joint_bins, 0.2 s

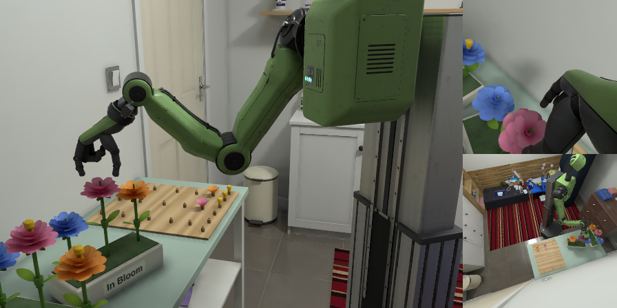R joints 26 10 109 -99 18, 589 -227 303, 1 4 -100, 95 -32 0, 44, tips 15 6 124, 15 87 125, 6 43 74, -10 40 66. Torso joints 814. Base. Camera 524 765 643, -25 -92 -30, -97 26 -1

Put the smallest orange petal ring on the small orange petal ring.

135 128 132 117 127 118 128 128 128 128 128 128 128 128 128 128 128 128 128 128 128 128
